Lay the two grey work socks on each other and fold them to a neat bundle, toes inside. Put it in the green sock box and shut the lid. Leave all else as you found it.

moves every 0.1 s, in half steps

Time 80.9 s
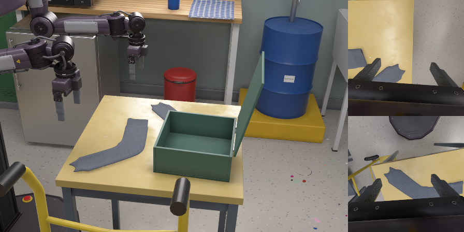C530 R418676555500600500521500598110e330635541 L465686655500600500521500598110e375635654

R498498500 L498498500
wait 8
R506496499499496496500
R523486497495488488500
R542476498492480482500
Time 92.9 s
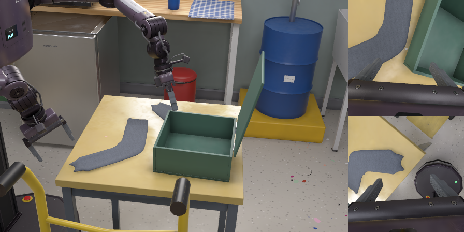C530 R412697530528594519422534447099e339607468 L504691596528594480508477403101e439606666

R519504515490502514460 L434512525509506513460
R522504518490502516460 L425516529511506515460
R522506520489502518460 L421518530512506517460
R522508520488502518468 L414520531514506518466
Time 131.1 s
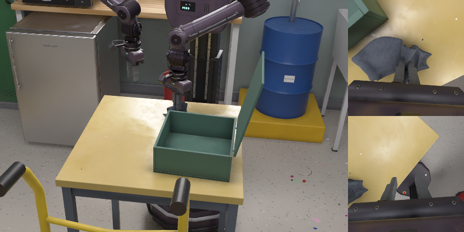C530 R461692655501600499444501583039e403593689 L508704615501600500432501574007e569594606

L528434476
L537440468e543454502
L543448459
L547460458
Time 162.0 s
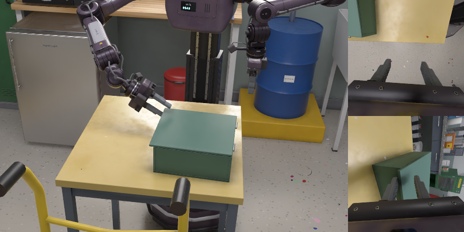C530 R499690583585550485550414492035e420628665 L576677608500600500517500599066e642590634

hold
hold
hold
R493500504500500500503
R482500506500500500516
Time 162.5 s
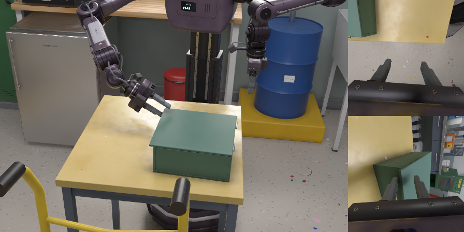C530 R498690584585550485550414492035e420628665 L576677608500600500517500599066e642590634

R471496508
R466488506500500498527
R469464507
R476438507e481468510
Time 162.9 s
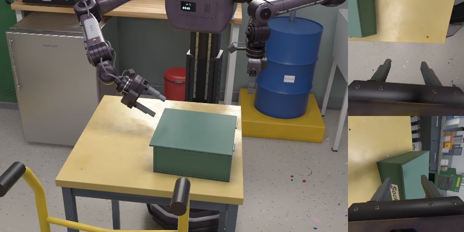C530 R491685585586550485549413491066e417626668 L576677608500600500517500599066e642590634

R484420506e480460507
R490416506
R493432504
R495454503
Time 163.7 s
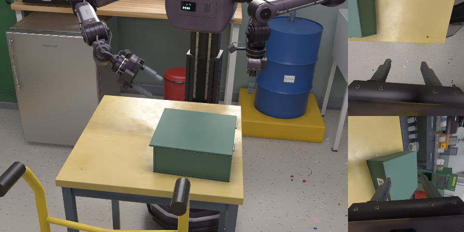C530 R489668585585550485549413491066e412618671 L576677608500600500517500599066e642590634

hold
hold
hold
hold
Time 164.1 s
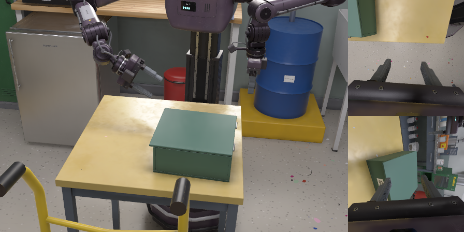C530 R489668585586550485549413491066e412618671 L576677608500600500517500599066e642590634

hold
hold
hold
hold
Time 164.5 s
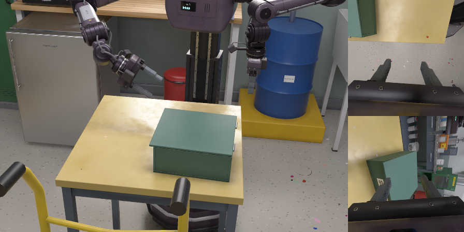C530 R489668585586550485549413491066e412618671 L576677608500600500517500599066e642590634

done
